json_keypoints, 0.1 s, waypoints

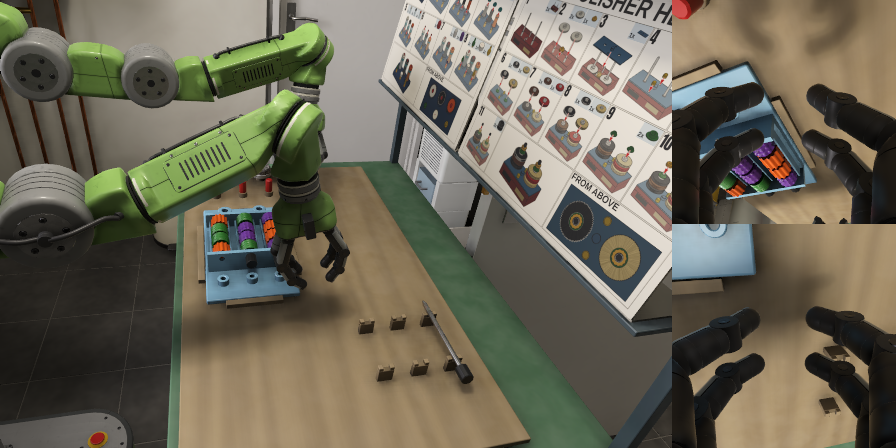R 614 -115 96, 20 0 -98, 98 0 20, 30, tips 19 -23 146, 18 23 147, -18 23 146, -18 -23 147. L 642 200 109, -10 -24 -97, 92 -39 0, 28, tips 18 22 147, 18 -22 146, -18 -22 147, -18 22 146. Base. Camera 460 -701 582, 25 80 -54, 97 -24 9
{"right": {"points": [590.6, -115.2, 213.3, 589.8, -114.7, 90.8, 638.5, -114.6, 100.5], "thumb": [18.7, -23.0, 146.2], "index": [18.4, 22.7, 146.7], "middle": [-18.4, 23.1, 146.1], "ring": [-18.4, -22.9, 146.8]}, "left": {"points": [654.0, 228.9, 225.4, 664.0, 191.0, 109.5, 619.9, 209.8, 109.4], "thumb": [18.4, 22.4, 146.6], "index": [18.4, -21.6, 146.4], "middle": [-18.4, -22.3, 146.6], "ring": [-18.4, 21.7, 146.5]}, "base": [0.0, 0.0, 0.000]}

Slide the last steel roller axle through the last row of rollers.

{"right": {"points": [649.3, -183.0, 205.6, 665.0, -183.2, 84.0, 712.3, -183.0, 100.5], "thumb": [18.8, -23.1, 146.2], "index": [18.4, 23.2, 146.7], "middle": [-18.4, 22.1, 147.1], "ring": [-18.4, -22.5, 146.5]}, "left": {"points": [653.6, 228.5, 225.9, 663.5, 191.0, 109.8, 619.7, 209.5, 109.8], "thumb": [18.4, 21.8, 145.7], "index": [18.4, -21.7, 146.4], "middle": [-18.4, -22.4, 146.5], "ring": [-18.4, 22.0, 146.6]}, "base": [0.4, 0.1, 0.000]}
